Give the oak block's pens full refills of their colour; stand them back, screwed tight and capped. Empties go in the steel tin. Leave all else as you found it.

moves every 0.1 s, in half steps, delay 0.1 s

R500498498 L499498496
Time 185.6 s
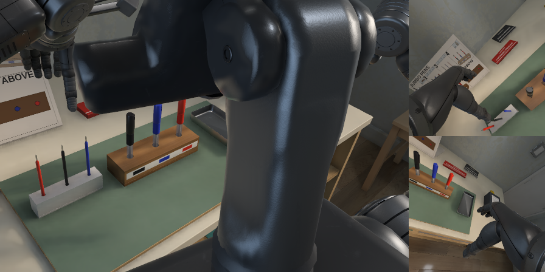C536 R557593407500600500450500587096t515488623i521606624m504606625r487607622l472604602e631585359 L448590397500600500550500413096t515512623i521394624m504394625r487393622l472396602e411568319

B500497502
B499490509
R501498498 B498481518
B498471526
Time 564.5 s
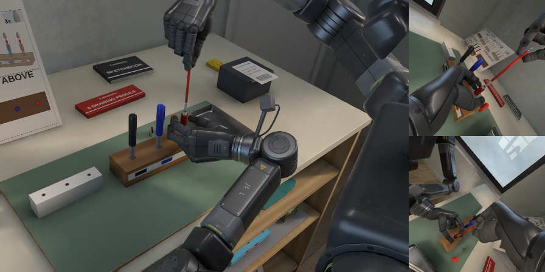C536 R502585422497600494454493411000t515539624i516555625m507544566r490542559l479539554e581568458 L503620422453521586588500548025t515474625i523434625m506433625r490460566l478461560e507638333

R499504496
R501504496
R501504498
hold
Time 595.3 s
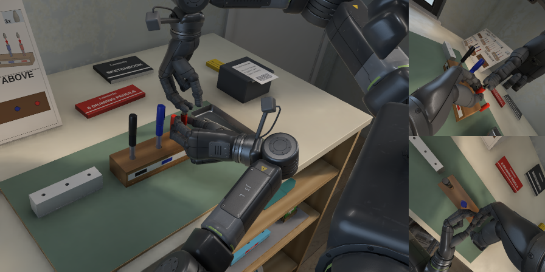C536 R505607419550576459440564548018t515530624i524563625m506563625r490540566l478539559e572554451 L503620421453521586588500548009t516465625i524441626m507441625r490457556l478458551e507639333

R497500497502616500500i499505501e530484503
R497500497500618500500m502502501
R497498497500618500500e526478498
R498500499500620500500
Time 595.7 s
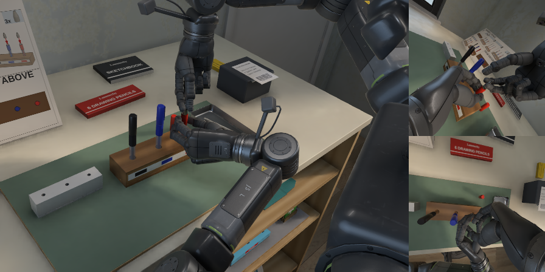C536 R503607418505577436493564576018t515530624i523563625m506564625r490540566l478539559e578551452 L503620421453521586588500548009t516465625i524441625m507441625r490457556l478458551e507639333

R496500499500618500500
R498500500500600498500e506476490
R498500500500560498500
R500500500m501500500
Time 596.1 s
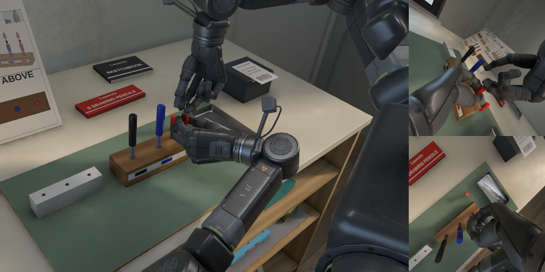C536 R501607418459577451549564559019t515530624i524564625m506564625r490540566l478539559e582546451 L504620421453521586588500548009t516465625i524441625m507441625r490457556l478458551e507639333

hold
hold
R502490500
R501478498i500504501
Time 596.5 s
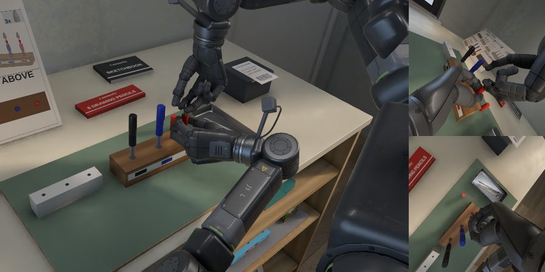C536 R500607419455577454554564554019t515530624i524564625m506564625r490540566l478539559e582545450 L503620421453521586588500548009t516465625i524441625m507441625r490457556l478458551e507639333

R501474498m502499500
R501476498500494500500i500501500m501498500
R502486500500456500500i499499500
R501494498500416500500i500497500m499499500
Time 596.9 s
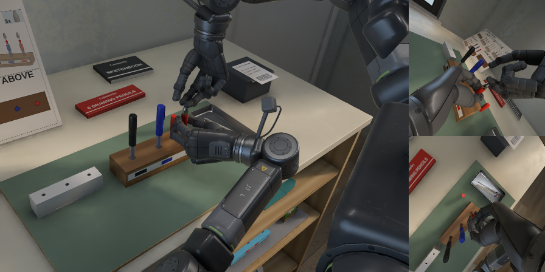C536 R501603419455577454553564555020t515530624i524567626m508564626r490540566l478539559e582544450 L503620421453521586588500548009t516465625i524441625m507441625r490457556l478458551e507639333

R502498500500392500500i500497500e485524508
R503500497500386500500i500497499
R503498497500386500500
R503498497500384500500e473514499
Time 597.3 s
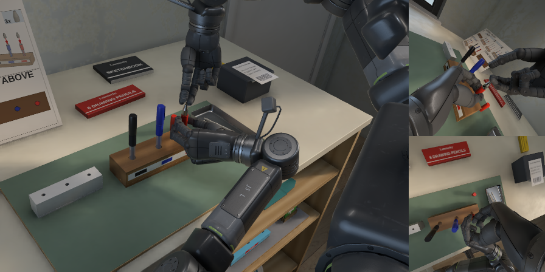C536 R502602418494576436508564576018t515530624i523564626m507563626r490540566l478539559e579549451 L503620421453521586588500548009t516465625i524441625m507441625r490457556l478458551e507639333

R503498497500386500500
R503498497500384502500
R504500499500386500500 Lt501480492i499508497m498508497
R502500501500386500500e467512492
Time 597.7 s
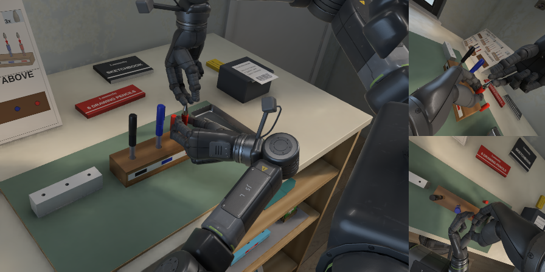C536 R505602419542576451450565558018t515530624i523563625m507563626r490540566l478539559e573552451 L503620421453521586588500548009t516465625i524441625m507441625r490457556l478458551e507638333

R502498500500386500500
R502498500500384502500
R500498500500386500500e478510493
R500500502500386500500
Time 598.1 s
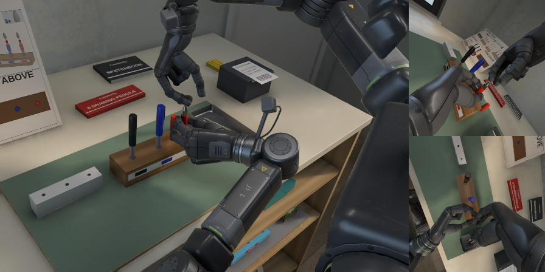C536 R506603422564577503423564496018t515530624i523563625m507563626r490540566l478539559e565555449 L503620421453521586588500548008t516464624i525441625m505440625r490457556l478458551e507639333

R498498500500386500500e484508496
R498498500500386500500
R498498499500386500500e496506501
R498498499500386500500
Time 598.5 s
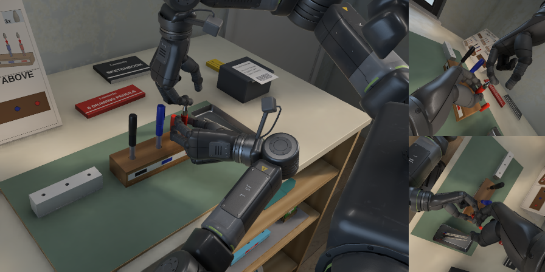C536 R505603424547577544444564448018t515530624i523563625m507563626r490540566l478539559e563556448 L503620421453521586588500548008t516464624i525441625m505440625r490457556l478458551e507639333

R500498498500386500500
R500500498500386498500e511512510 Lt501482493i498510496
R498500499500386498500
R497498497500384500500
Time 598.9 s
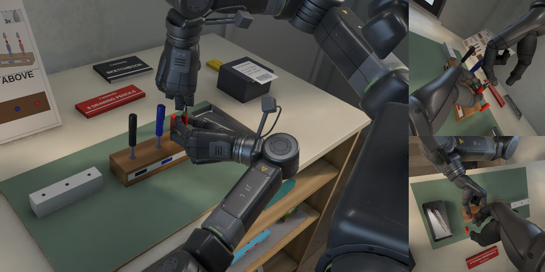C536 R503603425501577564499564423018t515530624i523563625m507563626r490540566l478539559e565559450 L503620421453521586588500548008t516464624i525441625m505440625r490457556l478458551e507639333

R497498495500386500500e522516515
R499500494500386500500
R499506494500384500500
R499514496501390498500e525526516
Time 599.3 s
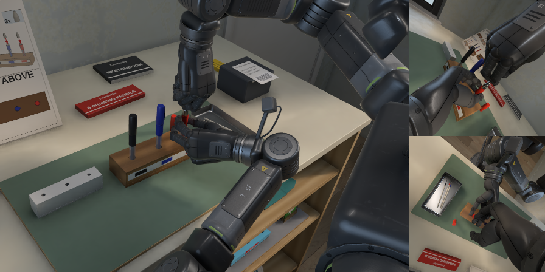C536 R500603423454576545555564446018t515530624i523563625m507563626r490540566l478539559e569562453 L503620421453521586588500548008t515464624i525441625m505441625r490457556l478458551e507639333

R499516496501428498500e519516512
R499516496500478500500
R500510498500540500500i501501500m500502500
R500506500500586500500m500503501
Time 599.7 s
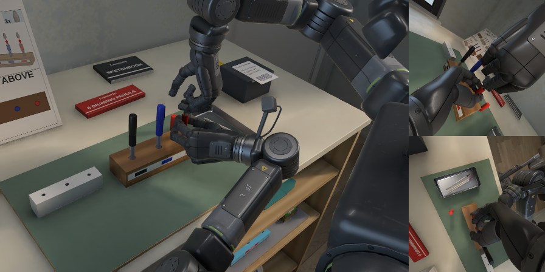C536 R499606422438576517574564480016t515530624i523562625m506561625r490540566l478539559e572565455 L503620421453521586588500548009t515465624i525441625m505441625r490457556l478458551e507639333

R500502500502610500500i501503501m500504501e474482486
R500502502502616500500m500504501
R502500501500618500500i500504501m500504501
R504500499500618502500m500504501e480484486
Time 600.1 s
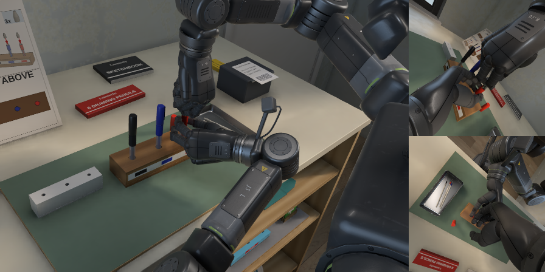C536 R501607424468577555540564434017t515530624i524562625m506563625r490540566l478539559e566563452 L503620421453521586588500548008t515465624i525441625m505441625r490457556l478458551e507639333

R504500499500618502500
R503500497500618502500i500504501m501502501
R503500497500618500500
R503500497502618500500i499504501e494488493
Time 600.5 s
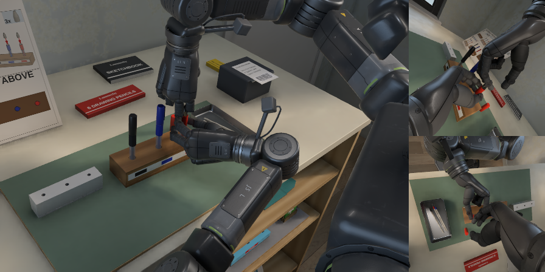C536 R503607425511577563487564424018t515530624i524562625m506564625r490540566l478539559e564561450 L503620420453521586588500548008t515464624i525441625m505441625r490457556l478458551e507639333

R503500495502618500500i499504501m501502501
R503500495502618501500
R503500495502618501500m501501501e514492505
R501500496500618502500
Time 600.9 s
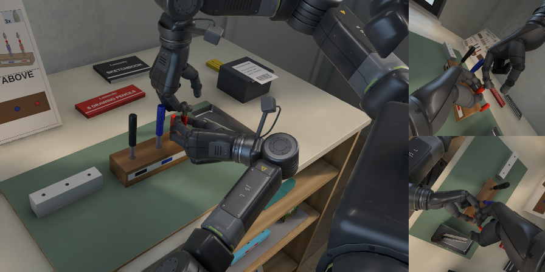C536 R506607423557577530433564464018t515530624i524563625m506564625r490540566l478539559e564558449 L503620421453521586588500548008t515464624i525441625m505440625r490457556l478458551e507639333

R500500494500618500500m501501501
R499500494500618500500i499504501m501501501e527492508
R499500494502618500500
R499500494502618500500m501501501e533486508 Lt501482494i497511496m501509496
